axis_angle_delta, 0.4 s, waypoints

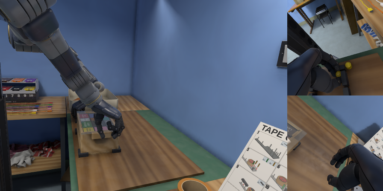R 319 -267 165, 0 0 -100, 100 1 0, 24, tips 15 27 124, 24 66 125, 6 66 125, -10 40 66, -21 39 60. L 253 339 29, -5 20 -98, 97 24 0, 9, tips 15 -33 124, 24 -62 125, 7 -54 125, -10 -40 66, -21 -39 60. Base. Camera 172 -905 462, 38 90 -22, 92 -38 8

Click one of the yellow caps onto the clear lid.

right gripper: 2.3; thumb: 0.0 0.0 0.0; index: 0.0 -0.1 0.0; middle: 0.0 -0.1 0.0; ring: 0.0 0.0 0.0; little: 0.0 0.0 -0.1
left position: 0.0 0.0 0.0; gripper: 0.0; thumb: 0.1 -0.7 -0.1; index: -0.1 0.4 0.0; middle: -0.1 0.0 -0.1; ring: 0.0 0.0 -0.4; little: 0.1 0.0 -0.3
base: 0.0 0.0 0.0
